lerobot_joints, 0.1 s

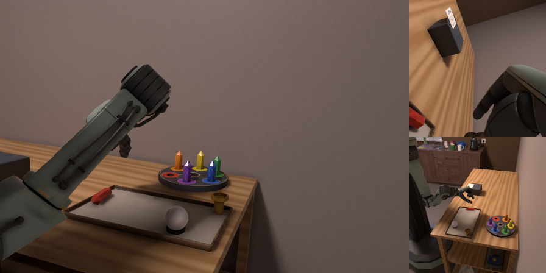R joints 13 14 120 64 -100 -88, 576 98 936, 58 32 -75, -16 95 27, 12, tips 19 34 149, 21 78 150, 8 52 90, -13 48 80. Torso joints 547. Base. Camera 104 -469 1098, 82 54 -16, 56 -83 7
{"j1.pos": 13.0, "j2.pos": 14.3, "j3.pos": 119.8, "j4.pos": 64.0, "j5.pos": -100.4, "j6.pos": -87.5, "grip.pos": 10, "thumb_x.pos": 19.4, "thumb_y.pos": 34.1, "thumb_z.pos": 148.7, "index_x.pos": 20.6, "index_y.pos": 78.1, "index_z.pos": 150.3, "middle_x.pos": 8.3, "middle_y.pos": 52.4, "middle_z.pos": 90.1, "ring_x.pos": -13.5, "ring_y.pos": 48.4, "ring_z.pos": 79.8, "t1.pos": 547.0, "forward.pos": 0.0, "left.pos": 0.0, "turn_left.pos": 0.0}

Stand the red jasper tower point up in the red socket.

{"j1.pos": 13.5, "j2.pos": 12.0, "j3.pos": 122.1, "j4.pos": 64.7, "j5.pos": -103.1, "j6.pos": -96.0, "grip.pos": 11, "thumb_x.pos": 19.5, "thumb_y.pos": 34.0, "thumb_z.pos": 148.7, "index_x.pos": 20.1, "index_y.pos": 78.1, "index_z.pos": 150.4, "middle_x.pos": 8.2, "middle_y.pos": 52.4, "middle_z.pos": 90.1, "ring_x.pos": -13.5, "ring_y.pos": 47.7, "ring_z.pos": 79.9, "t1.pos": 547.0, "forward.pos": -0.2, "left.pos": 0.0, "turn_left.pos": 0.0}
